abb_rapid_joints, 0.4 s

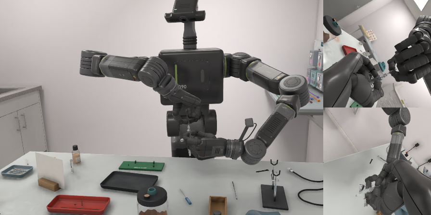R joints 102 30 -101 84 138 -65 -63, 446 -29 207, -4 7 -100, -30 95 8, 0, tips 18 37 106, 20 53 108, 7 44 67, -9 40 59, -21 39 54. L joints 78 28 -114 75 -147 -57 -38, 437 -40 176, -65 -73 21, -75 67 2, 0, tips 18 -36 106, 19 -55 108, 7 -45 62, -11 -43 55, -23 -42 51. Torso joints 370. Base. Camera 1377 -71 502, -97 -5 -24, -4 100 -4
T_ROB_R: MoveAbsJ [102.3,29.6,-100.6,84.2,137.6,-65.2,-63.3], vmax, fine, tool0;
T_ROB_R: g_MoveTo 0.0;
T_ROB_R: Set_thumb [17.6,36.8,106.0];
T_ROB_R: Set_index [19.6,53.3,107.8];
T_ROB_R: Set_middle [6.7,44.0,67.0];
T_ROB_R: Set_ring [-9.4,40.1,59.5];
T_ROB_R: Set_little [-21.0,39.3,54.2];
T_ROB_L: MoveAbsJ [78.1,27.6,-113.6,75.2,-147.0,-57.3,-37.6], vmax, fine, tool0;
T_ROB_L: g_MoveTo 0.0;
T_ROB_L: Set_thumb [17.6,-35.9,105.8];
T_ROB_L: Set_index [18.7,-55.4,107.8];
T_ROB_L: Set_middle [6.6,-45.4,62.4];
T_ROB_L: Set_ring [-10.6,-43.3,55.3];
T_ROB_L: Set_little [-22.5,-42.4,50.9];
Set_torso [369.6];
Set_base [0.0,0.0,0.0];

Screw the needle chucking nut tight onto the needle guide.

T_ROB_R: MoveAbsJ [114.6,35.0,-114.4,101.4,124.7,-38.6,-23.1], vmax, fine, tool0;
T_ROB_R: g_MoveTo 0.3;
T_ROB_R: Set_thumb [18.2,41.2,104.0];
T_ROB_R: Set_index [20.1,49.2,105.7];
T_ROB_R: Set_middle [6.7,44.0,63.3];
T_ROB_R: Set_ring [-10.4,41.1,56.9];
T_ROB_R: Set_little [-21.1,40.6,51.7];
T_ROB_L: MoveAbsJ [78.2,27.6,-113.6,75.3,-146.9,-57.3,-37.5], vmax, fine, tool0;
T_ROB_L: Set_thumb [20.2,-55.7,93.9];
T_ROB_L: Set_index [24.0,-35.2,90.7];
T_ROB_L: Set_middle [6.6,-45.4,61.9];
T_ROB_L: Set_ring [-10.8,-43.5,54.9];
T_ROB_L: Set_little [-21.6,-42.1,50.2];
